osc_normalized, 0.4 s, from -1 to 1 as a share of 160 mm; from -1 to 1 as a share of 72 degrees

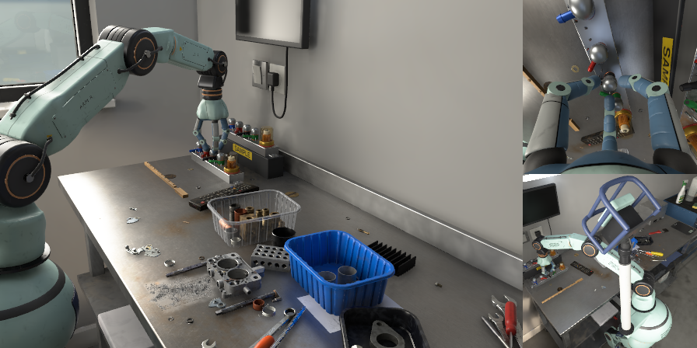R 549 337 70, 1 1 -100, 68 -73 0, 31, tips 0 -24 146, 20 12 147, -20 11 147. Base. Camera -73 -946 488, 50 80 -34, 85 -52 1

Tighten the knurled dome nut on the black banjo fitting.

[-0.002, 0.001, -0.042, -0.001, 0.000, 0.238, 0.57, 0.000, 0.000, 0.000, 0.000, 0.000, 0.000, 0.000, 0.000, 0.000, 0.000, 0.000, 0.000]
